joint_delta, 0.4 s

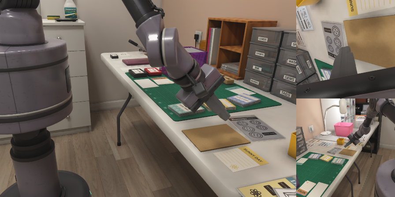R joints 55 67 73 65 42 -39, 538 -458 807, 71 0 -71, -71 -1 -71, 0. Torso joints 108. Camera 142 -926 1075, 33 87 -37, 94 -35 2

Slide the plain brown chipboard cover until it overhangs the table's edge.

R504517499521498472501
